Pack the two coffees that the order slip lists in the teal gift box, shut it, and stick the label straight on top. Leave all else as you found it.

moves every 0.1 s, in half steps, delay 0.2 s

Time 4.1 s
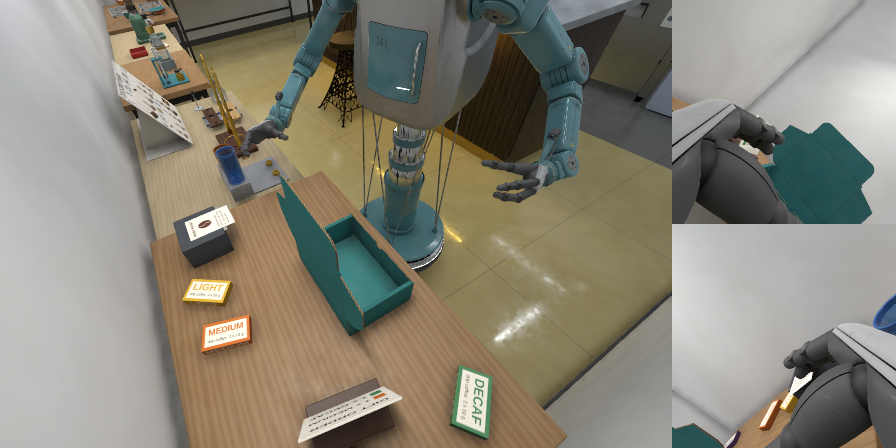C548 R440620439543489411410501456096t515488623i521606624m504606625e466608556 L582617385401489511510514599096t515512623i521394624m504394625e649595463

hold
R503484503
R507460504
R514430509
R518402510
R521384513
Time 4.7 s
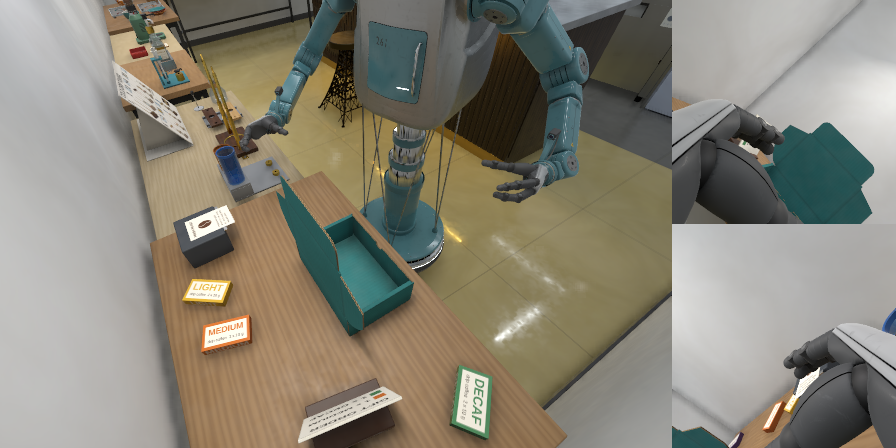C548 R441615440543489411410501456096t515488623i521606624m504606625e466607558 L582617385401489511510514599096t515512623i521394624m504394625e649595463

R524378513
R524380513
R523384514
R520402511
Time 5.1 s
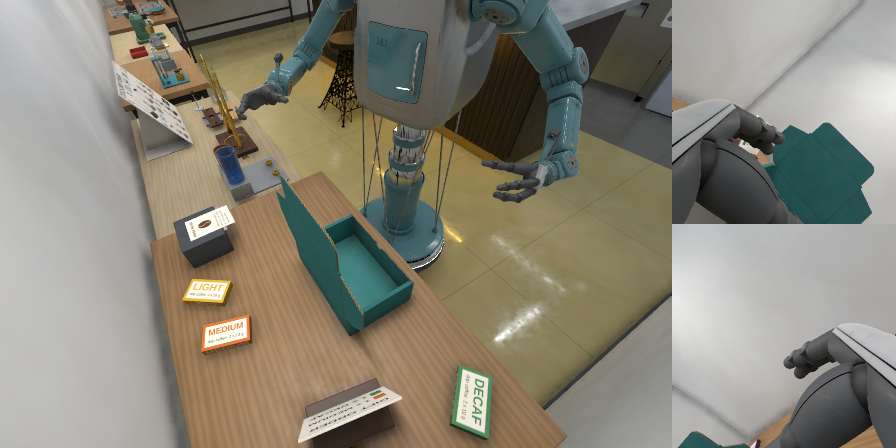C548 R446591442543490410410501456096t515488623i521606624m504606625e466605564 L582617385401489511510514599096t515512623i521394624m504394625e649595463

R514426509e484490499
R507456504
R503482503
hold
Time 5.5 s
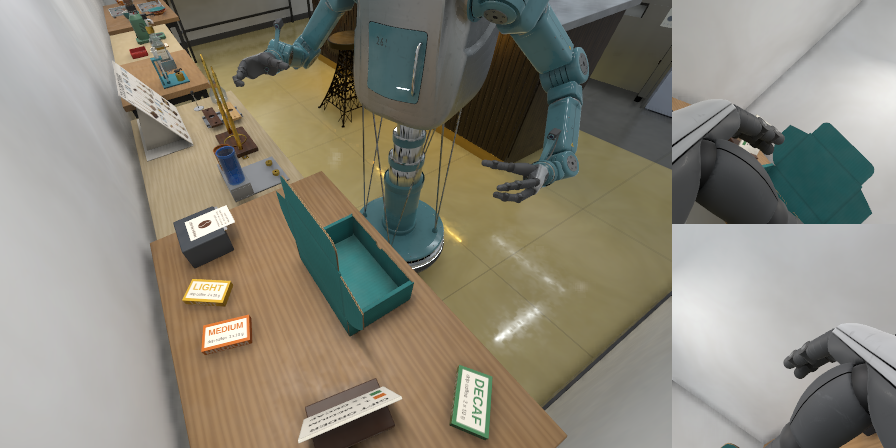C548 R450572445543490410410501456096t515488623i521606624m504606625e463603565 L582617385401489511510514599096t515512623i521394624m504394625e649596463

R500500500
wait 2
B505504500
B513511500
B522518500
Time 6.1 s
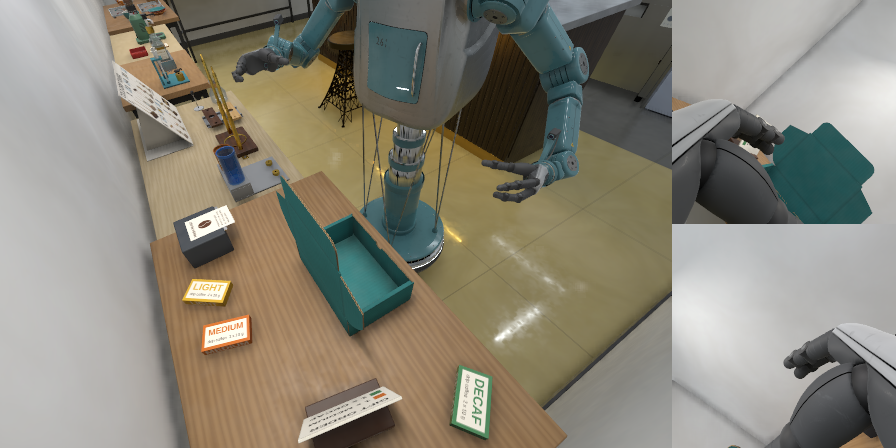C548 R450571445543489411410501456096t515488623i521606624m504606625e463602565 L582617385401489511510514599096t515512623i521394624m504394625e649595463

B529525500
B536530500
B541535500
B545538500
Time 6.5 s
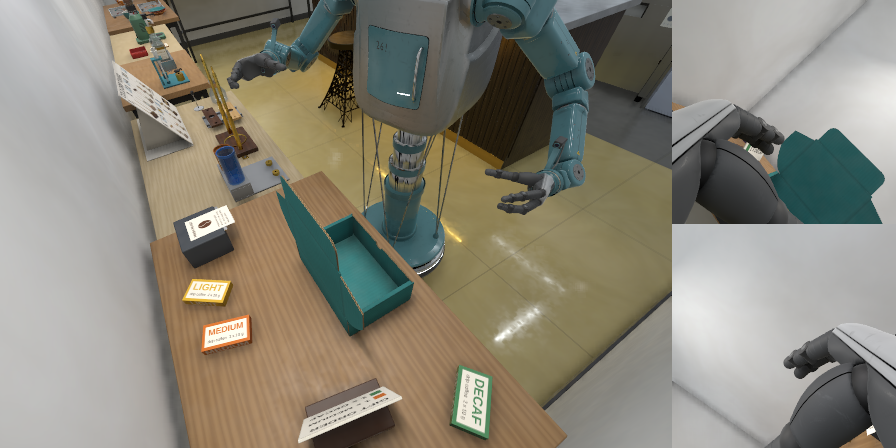C548 R449571434543489411410501456096t515488623i521606624m504606625e462602554 L581617374401489511510514599096t515512623i521394624m504394625e648595452

B548540500
B550541500
B550541500
B547540501
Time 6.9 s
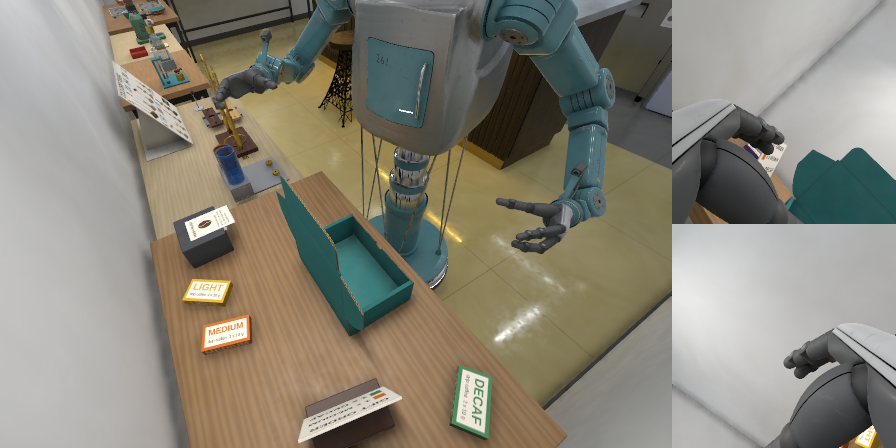C548 R446571408543489411410501456096t515488623i521606624m504606625e459602528 L579617348401489511510514599096t515512623i521394624m504394625e645595426

B544538501
R501500501 B540534500
B534528500
B527522500
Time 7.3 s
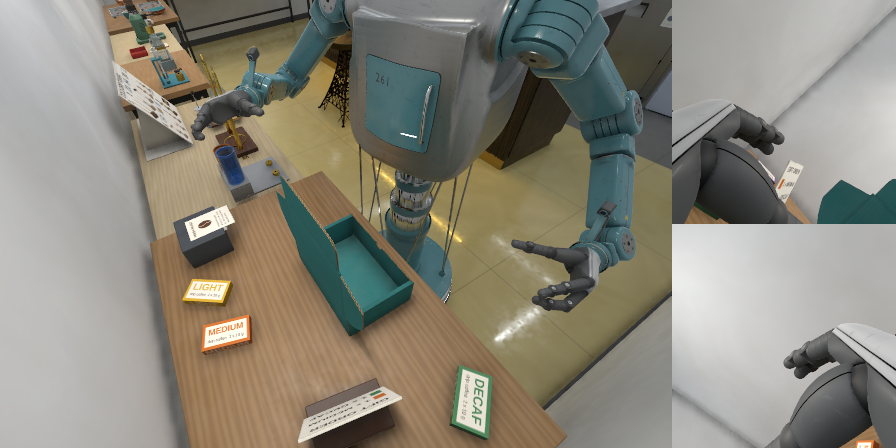C548 R444571380544489411410501456096t515488623i521606624m504606625e457602500 L576617320401489511510514599096t515512623i521394624m504394625e643595399

B520516500
B511510500
hold
hold
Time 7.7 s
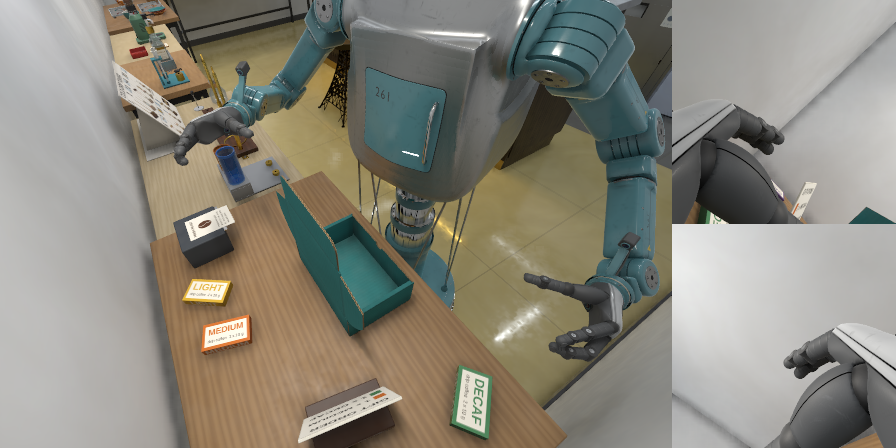C548 R442571363544489411410501456096t515488623i521606624m504606625e455603483 L574617303401489511510514599096t515512623i521394624m504394625e641595382

hold
hold
hold
hold
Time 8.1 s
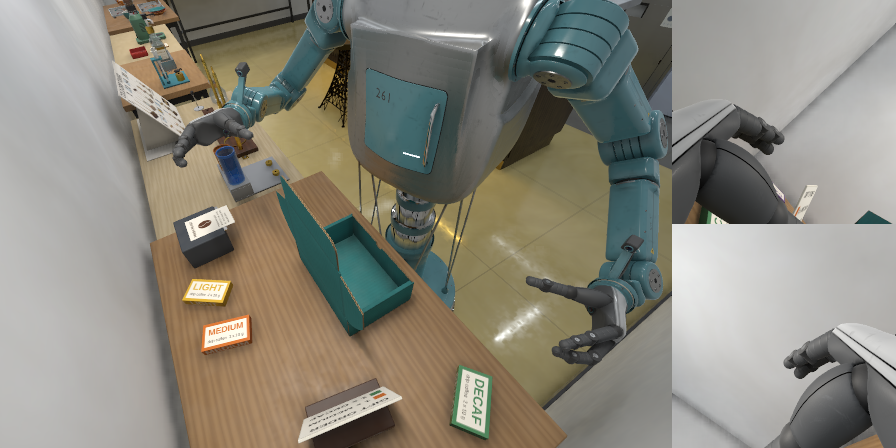C548 R442571362544489411410501456096t515488623i521606624m504606625e455603482 L575617303401489511510514599096t515512623i521394624m504394625e641595381

hold
hold
R497516486507494516500t500501500i500499500m500499500
R496534470517486534500t500503501i500498501
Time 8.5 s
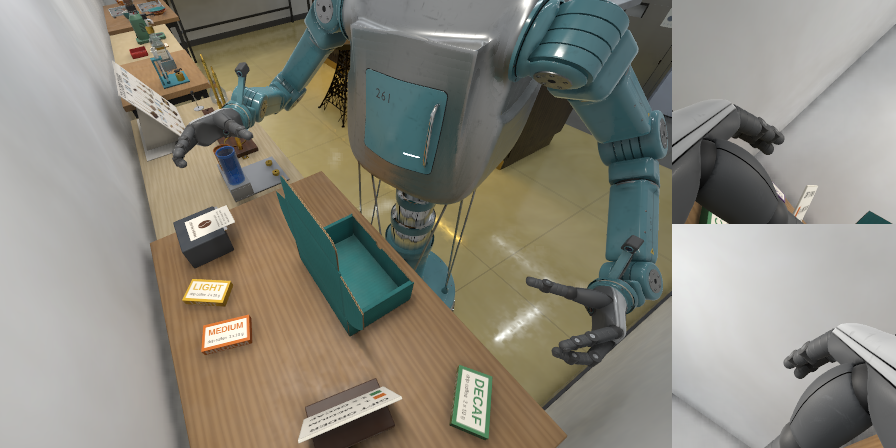C548 R442571362544489411410501456096t515488623i521606624m504606625e455603482 L575617302401489511510514599096t515512623i521394624m504394625e641595381

R490550456524480550500t500512503i500492502m500495500
R489562449528478560500t500501500i500499500m500499500
R488568445531476565500i500501500e417400450
R489570443534474568500e430402435
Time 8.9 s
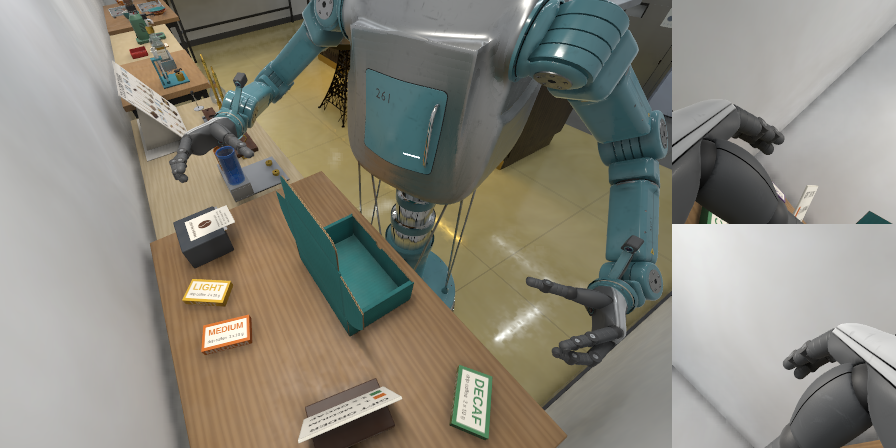C548 R442578356552508415416487448096t515491624i521603625m504605625e444593480 L575617302401489511510514599096t515512623i521394624m504394625e641595381

R489570443535474569500t500497499e442408422
R493572442535474569500
R496574439534474571500t500499500
R496572439534474571500
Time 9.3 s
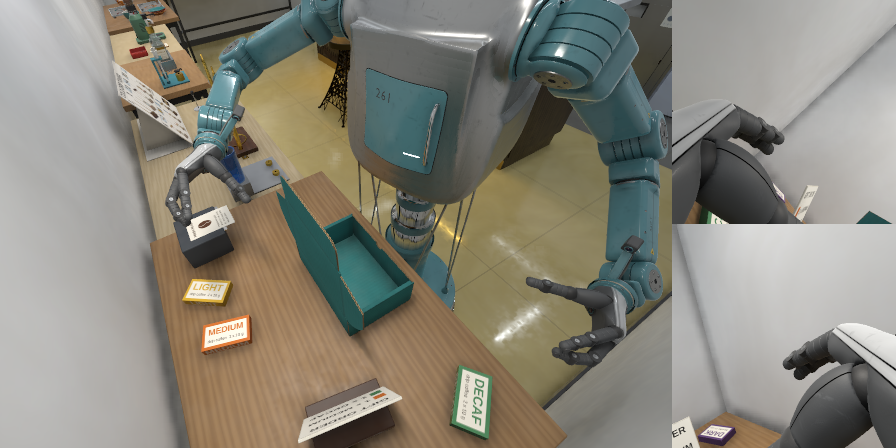C548 R440594345551551431439465429096t515490623i521604625m504605625e429573467 L575617302401489511510514599096t515512623i521394624m504394625e641595381

R497574441535474569500
R497574441535474569500
R499576439534474568500
R500578441532474569500
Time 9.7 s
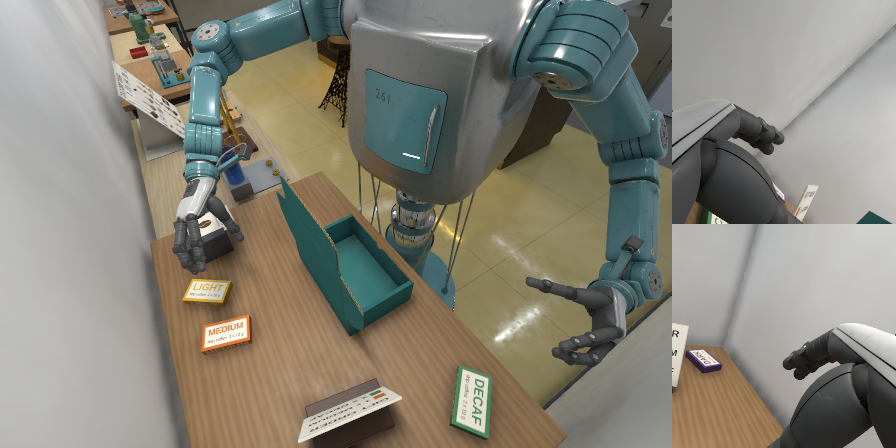C548 R438611333526586456474462411096t515489623i521604625m504605625e426559445 L575617302401489511510514599096t515512623i521394624m504394625e641596381

R500580441532474569500
R499576442532474567500
R502564451527480555500e568532413
R504550465520486543500e557544444
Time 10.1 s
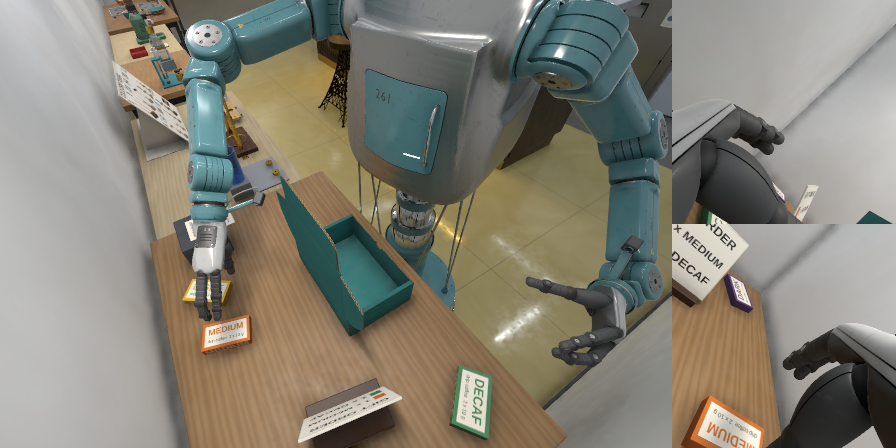C548 R436628322486597479507480402096t515489623i521604625m504605625e434554419 L575617302401489511510514599096t515512623i521394624m504394625e641596381

R503532483511492523500e534530472
hold
hold
hold
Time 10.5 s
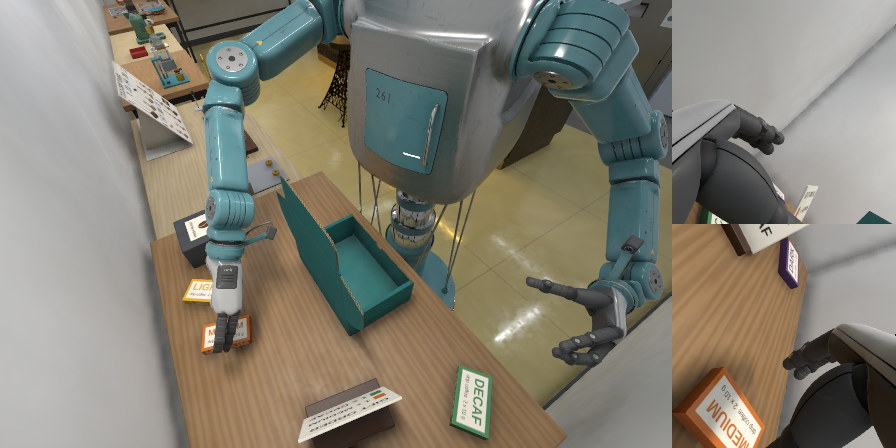C548 R435638314458590490522500402096t515489623i521604625m504605625e446560405 L575617302401489511510514599096t515512623i521394624m504394625e641595381

R496524499t500505501i500498501m500498500
R490546499t500508501i500495501m500495500e517546497
R487556499
R487550499t500505500i500498500m500495500
